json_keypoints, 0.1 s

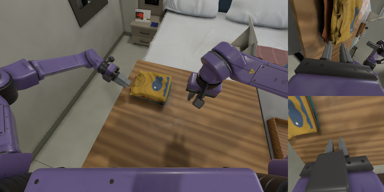R 380 -199 191, 13 -4 -99, -32 -95 0, 20. L 527 93 94, -26 -77 -58, -19 -55 82, 28. Base. Head 0 57. Camera 120 0 608, 54 0 -84, 0 -100 0
{"right": {"points": [365.0, -194.0, 310.4, 386.7, -180.6, 191.5, 374.0, -218.1, 191.5]}, "left": {"points": [558.5, 185.4, 163.8, 522.3, 79.8, 113.9, 531.1, 105.8, 75.1]}, "base": [0.0, 0.0, 0.000], "head": [-0.001, 0.999]}

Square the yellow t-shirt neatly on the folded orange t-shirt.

{"right": {"points": [365.1, -194.1, 310.4, 386.7, -180.7, 191.5, 374.1, -218.2, 191.5]}, "left": {"points": [552.7, 175.4, 164.7, 516.4, 69.8, 114.8, 525.2, 95.8, 75.9]}, "head": [-0.002, 0.998]}
